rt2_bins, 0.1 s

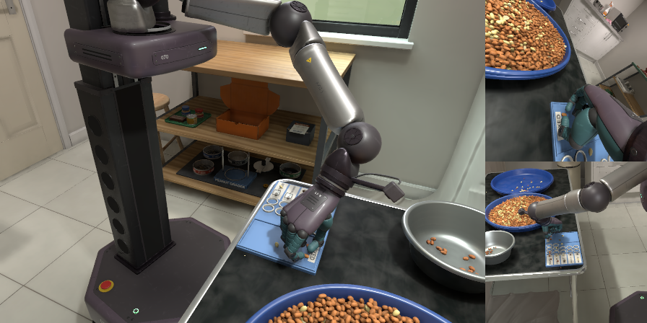R 550 -79 11, -1 -4 -100, -32 -95 4, 3, tips 17 33 107, 18 60 108, 6 43 74, -10 40 66, -21 39 60. Base. Camera 713 -513 486, -50 70 -51, 81 59 1

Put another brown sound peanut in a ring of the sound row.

0 128 128 128 128 128 128 247 128 128 128 128 128 128 128 128 128 128 128 128 128 128 128 128 128 128
